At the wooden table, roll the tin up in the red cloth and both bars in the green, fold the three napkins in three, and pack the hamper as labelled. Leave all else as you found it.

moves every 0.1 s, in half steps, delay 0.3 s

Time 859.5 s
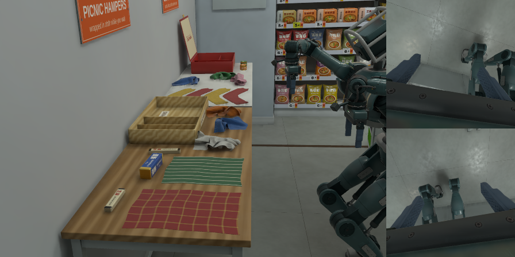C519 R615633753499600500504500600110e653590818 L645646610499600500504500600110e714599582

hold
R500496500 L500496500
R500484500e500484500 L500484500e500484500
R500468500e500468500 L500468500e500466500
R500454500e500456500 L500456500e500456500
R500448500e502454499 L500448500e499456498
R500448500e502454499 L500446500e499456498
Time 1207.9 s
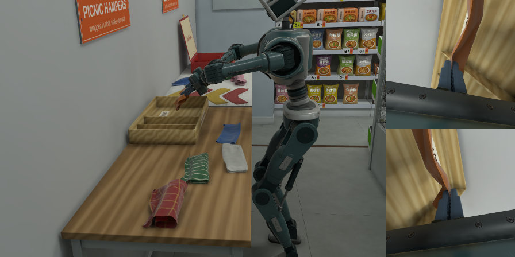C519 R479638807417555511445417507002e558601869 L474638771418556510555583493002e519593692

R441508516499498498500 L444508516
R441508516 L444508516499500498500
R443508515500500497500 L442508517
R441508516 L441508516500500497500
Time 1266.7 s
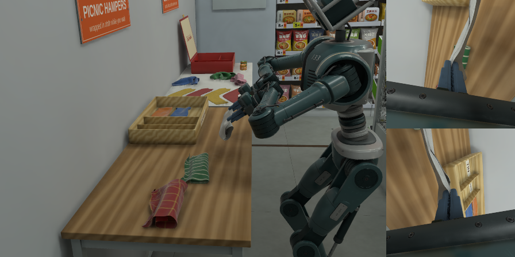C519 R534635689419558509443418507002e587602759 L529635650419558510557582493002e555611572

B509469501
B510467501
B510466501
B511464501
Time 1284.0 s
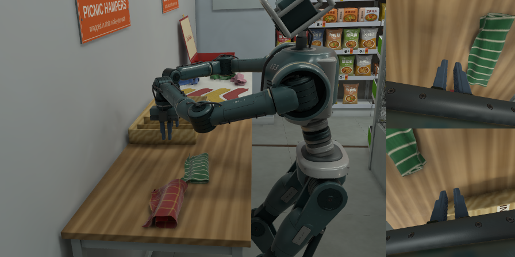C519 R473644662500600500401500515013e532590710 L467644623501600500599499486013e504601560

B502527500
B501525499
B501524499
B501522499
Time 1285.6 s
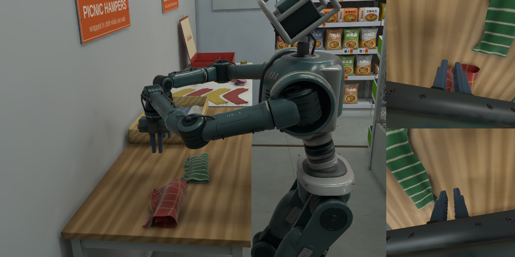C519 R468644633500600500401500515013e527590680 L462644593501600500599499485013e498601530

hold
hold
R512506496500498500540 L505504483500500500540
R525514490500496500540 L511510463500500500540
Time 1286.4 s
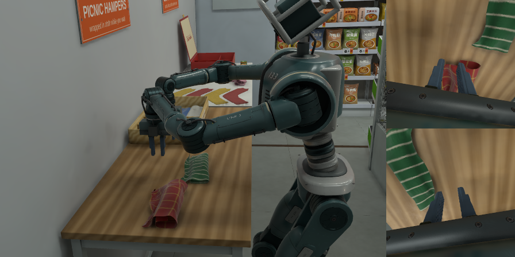C519 R473648630500600500401500512041e528592681 L464647585500600500599500486038e499604522

R554530481500494500500 L522522424500498500536
R554528481499494498500 L523522426
R554528481499492498500 L523520426
R554528481500492500500 L523520426
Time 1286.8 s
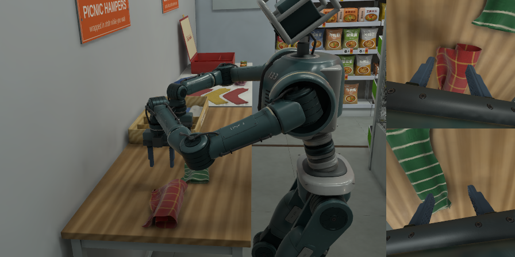C519 R483653626500600500400500508073e532596685 L468651571499600500599501487070e502610505

R549526482500494500500e509506508 L521520430
R542522485500494500500e505504503 L517518441
R530516489 L512512454499498498500
R522514493 L509508470
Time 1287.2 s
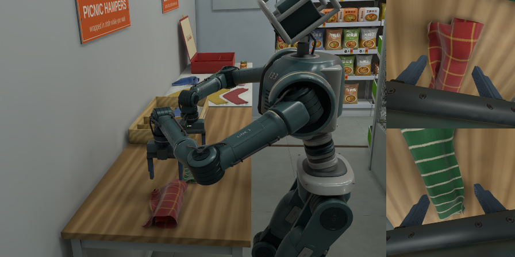C519 R494659622500600500400500502086e535598687 L473655555499600500599501487088e508612490

R512508496499498498500 L506504485
L501502494500500500500
hold
hold
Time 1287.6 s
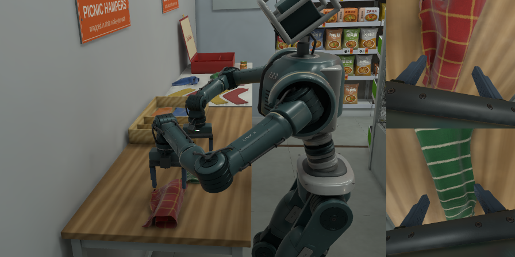C519 R499662621500600500400500500086e536600687 L475657548500600500599500488088e511612484

hold
hold
hold
R500500497
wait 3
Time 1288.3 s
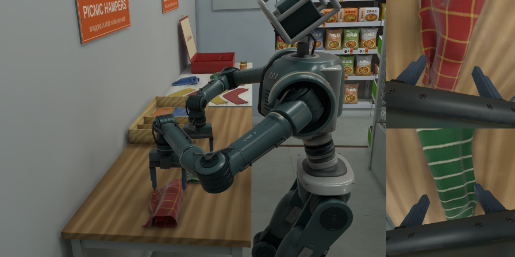C519 R499662621500600499400500500086e535600687 L475657548500600500599500488088e511612483

R501504502500500500491 L500506500500500500491
R501508502 L500514500
R502514499 L503522500
R502518499 L503524500
R502522499 L500526500
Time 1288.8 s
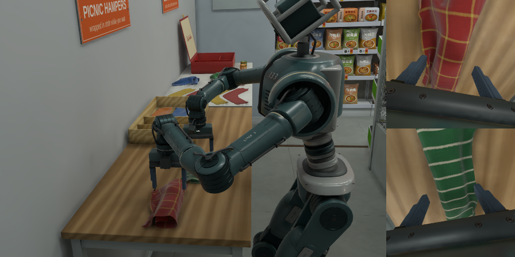C519 R499662620500600499400500500080e536600687 L475658548500600500599500488079e511613483

R502522499 L500528500
R502522499 L501528502
R502520499 L502528499
R502520499 L500526500
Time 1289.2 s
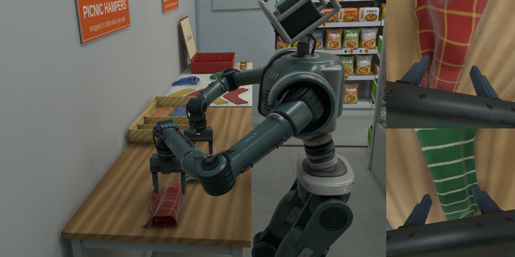C519 R499666620500600500400500500077e536602686 L475663548500600500599500488079e512615484

R502520499 L500526500
R500518500 L501524502
R500514500 L502522499
R502512499 L500516500
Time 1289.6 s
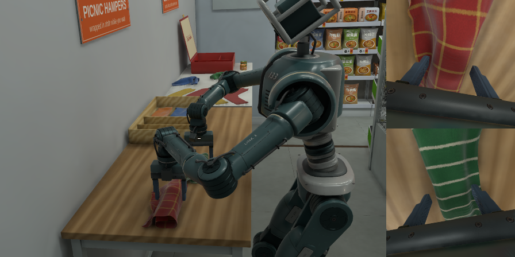C519 R500671620500600500400500500077e536604686 L475669548500600500599500488079e513617484

R502508499 L500512500
R500504500
R500502500
L500500500
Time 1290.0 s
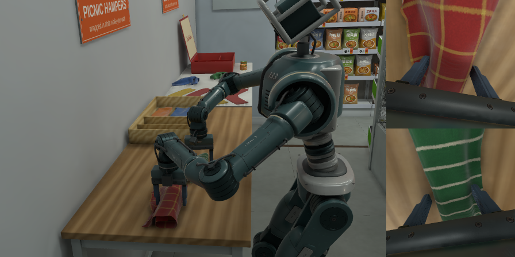C519 R500674620500600499400500500077e536605685 L476673548500600500599500488079e514618484

hold
R500500500500500500497 L500500500500500500497
hold
R500500500500500500497 L500500500500500500497
hold
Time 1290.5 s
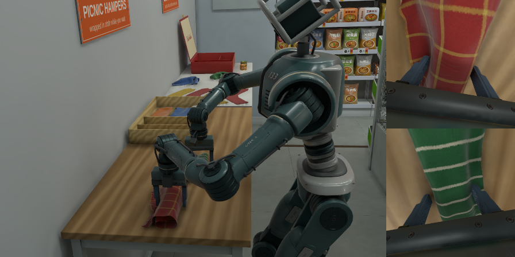C519 R500674620500600500400500500077e536605685 L476673548500600500599500488078e514619484

R500500500500500500497 L500500500500500500497
hold
R500500500500500500497 L500500500500500500497
hold
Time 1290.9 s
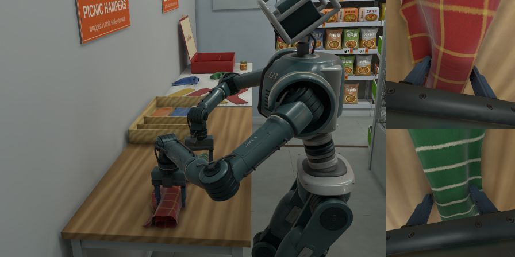C519 R500674620500600500400500500068e536605685 L476673548500600500599500488070e514619484

R500500500500500500497 L500500500500500500497
hold
R500500500500500500497 L500500500500500500497
hold
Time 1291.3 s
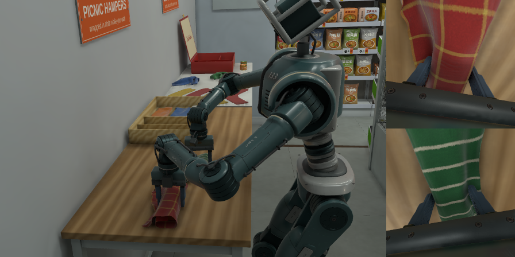C519 R500674620500600500400500500062e536605685 L476673548500600500599500488064e514619484

R500500500500500500497 L500500500500500500497
hold
R500500500500500500497 L500500500500500500497
hold
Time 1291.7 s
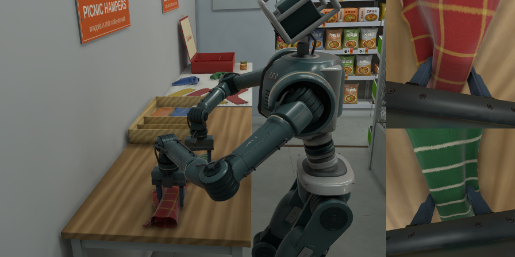C519 R500674620500600500400500500057e536605685 L476673548500600500599500488058e514619484

R500500500500500500497 L499500498500500500497
hold
L500500500501500502497
hold
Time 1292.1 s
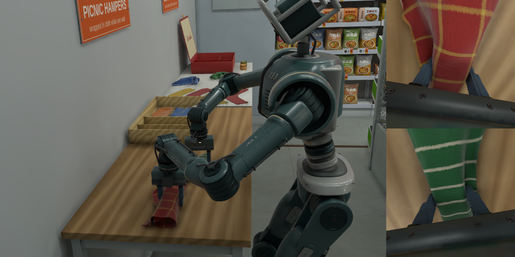C519 R500674620500600500400500500055e536605685 L476673548500600500599500488052e514619484

L500502500500500500497
hold
hold
R500502500
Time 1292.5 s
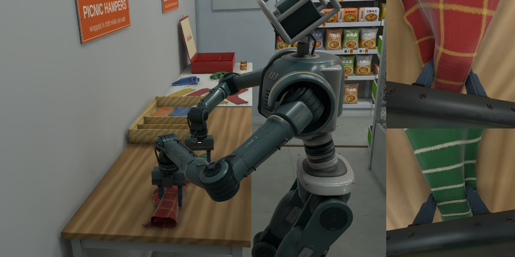C519 R500674620499600500400499500055e536605685 L476673548499600500599501488049e514619484

hold
hold
hold
hold
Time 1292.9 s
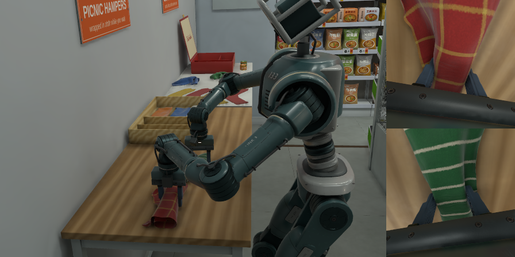C519 R500674620499600500400499500055e536605685 L476673548500600500599500488049e514619484

hold
R500504500
hold
hold
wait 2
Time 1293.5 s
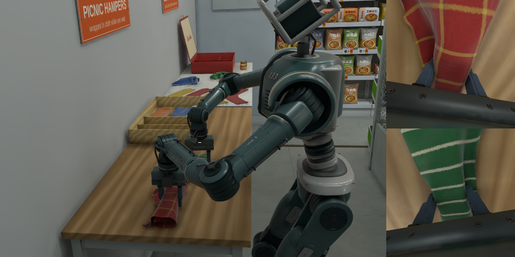C519 R500674620499600500400499500055e536605685 L476673548500600500599500488049e514619484

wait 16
R500496500 L500496500
R500488500 L500488500
R500478500 L500478500
R500472500 L500470500
R500468500 L500468500
R500466500502500499497 L498468501
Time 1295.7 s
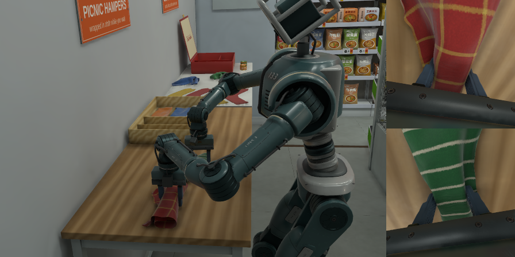C519 R500672620500600500400500500055e536604686 L476672548500600500599500488049e514618484

R500468500502500499497 L499468498e492482496
R500470500500500500497 L499468498
R500472500500500500497 L500472500
R500482500500500500497 L501482502
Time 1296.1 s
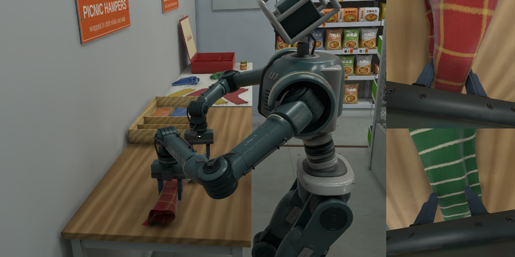C519 R500666620500600500400500500049e535602686 L476665548500600500599500488049e513615483

R500494500500500500497
R500500500500500500497
R500500500500500500497
R500500500500500500497
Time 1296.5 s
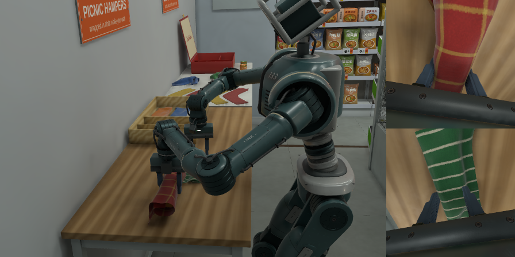C519 R500661620500600500400500500043e535600687 L476661548500600500599500488049e512614483

R500500500500500500497
R500500500500500500497
R500500500500500500497
R500500500500500500497
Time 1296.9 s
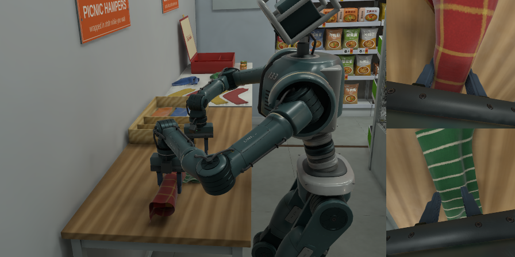C519 R500661620500600500400500500037e535600687 L476661548500600500599500488049e512614483

R500500500500500500497
R500500500500500500497
R500500500500500500497
R500500500500500500497
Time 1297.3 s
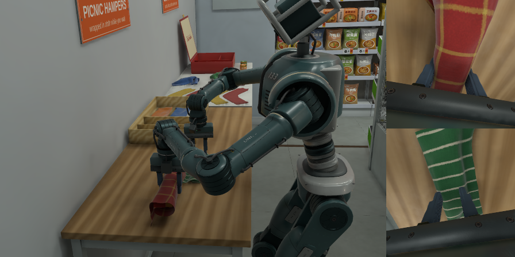C519 R500661620500600500400500500031e535600687 L476661548500600500599500488049e512614483

R500500500500500500497 L500498500
R500500500500500500497
R500500500500500500497
R500500500500500500497
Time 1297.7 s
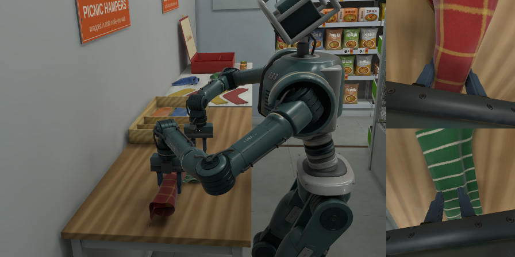C519 R500661620500600500400500500025e535600687 L476661548500600500599500488049e512614483

R500500500500500500497
R500500500500500500497
R500500500500500500497
R500500500500500500497
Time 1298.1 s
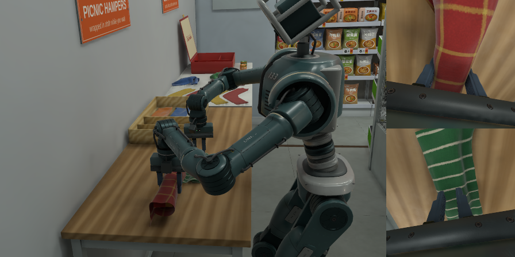C519 R500661620500600500400500500019e535600687 L476661548500600500599500488049e512614483

R500500500500500500497
R500500500500500500497
R500500500500500500497
R500500500500500500497
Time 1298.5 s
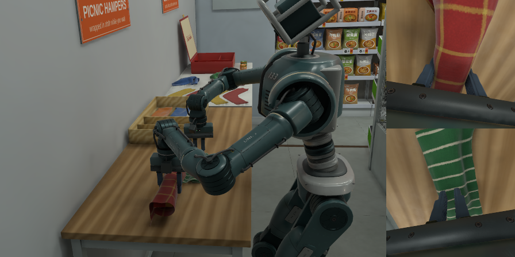C519 R500661620500600500400500500013e535600687 L476661548500600500599500488049e512614483

hold
R500500500500500500497
hold
hold
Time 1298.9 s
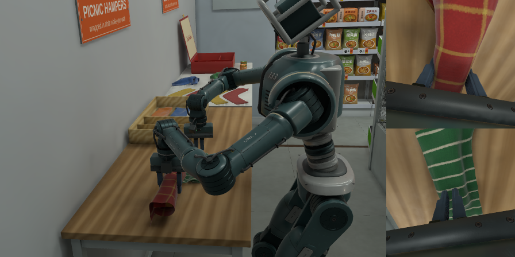C519 R500661620500600500400500500008e535600687 L476661548500600500599500488049e512614483

R500500500500500500540
R500500500500500500540
R500500500500500500540
R501500502500500500540
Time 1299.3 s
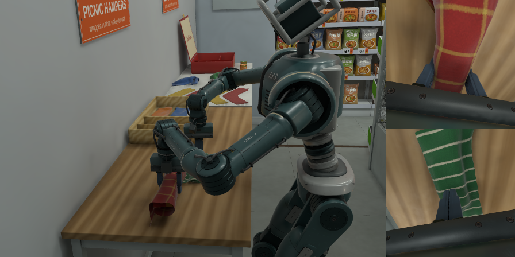C519 R500661620500600500400500500001e535600687 L476661548500600500599500488049e512614483

R501500502500500500540
R500500500500500500540
R502500499500500500539
hold
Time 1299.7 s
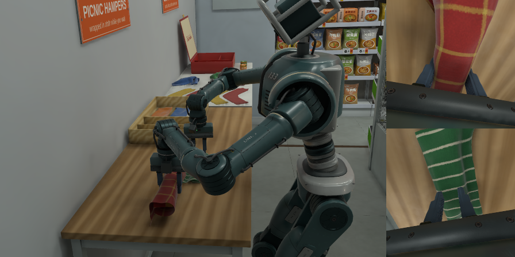C519 R500661620500600500400500500037e535600687 L476661548500600500599500488049e512614483

R500500500
hold
hold
hold
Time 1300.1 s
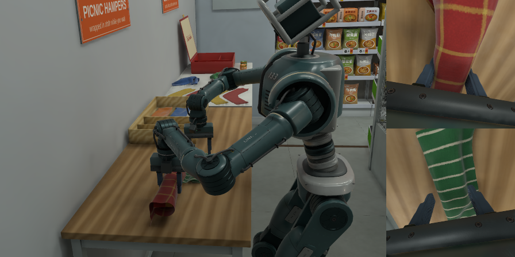C519 R500661620500600500400500500073e535600687 L476661548500600500599500488049e512614483

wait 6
R500506500
R501514502
R501522502
R501526502
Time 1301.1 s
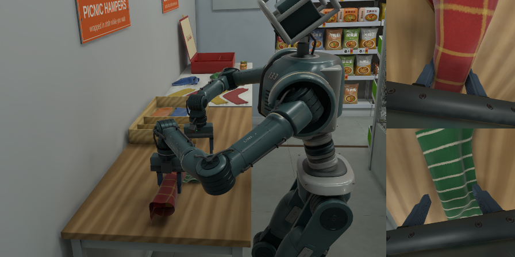C519 R500662620500600500400500500080e535600687 L476661548500600500599500488049e512614483

R502528499500498500500
R502528499
R501528502
R501528502
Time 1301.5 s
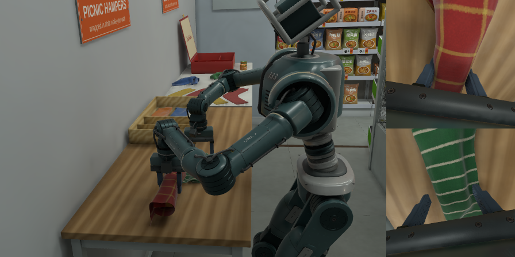C519 R500666620500600500400500499080e536603686 L476661548500600500599500488049e512614483

R501524502
R502520499
R502516499
R500512500
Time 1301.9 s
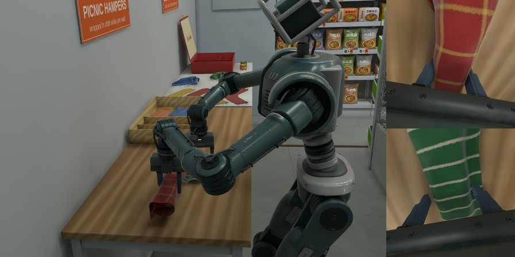C519 R500672620500600500400500499080e536605686 L476661548500600500599500488049e512614483

hold
hold
hold
R500500500
